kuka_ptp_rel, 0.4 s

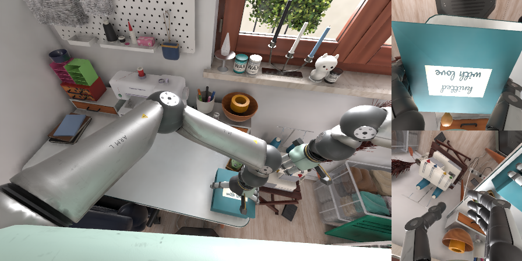R joints 107 72 -123 134 -70 -24 29, 424 -348 218, 28 -8 -96, -46 86 -21, 42, tips 0 -31 145, 23 29 147, 0 29 146, -23 29 147. L joints 80 -20 -113 85 -73 -11 97, 335 -148 94, 6 5 -100, 16 99 6, 126, tips 0 93 132, 23 -92 135, 0 -92 135, -23 -90 136. Torso joints 809. Base. Head 3 53. Camera 129 1 778, 60 4 -80, 6 -100 0

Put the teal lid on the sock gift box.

L: PTP_REL {A1 0.13, A2 1.13, A3 0.02, A4 -0.03, A5 0.40, A6 0.53, A7 -1.27}
